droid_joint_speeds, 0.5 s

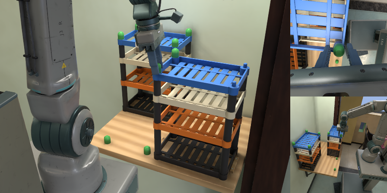R joints -6 -2 -16 122 -12 59 82, 379 -103 1103, 1 -18 -98, -100 -7 0, 37. Torso joints 524. Base. Camera -438 -396 1473, 81 33 -47, 37 -93 -3

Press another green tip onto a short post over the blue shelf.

[-0.01, -0.05, 0.03, -0.08, 0.00, 0.14, 0.02, 0.67, 0.000, 0.000, 0.000, 0.000]
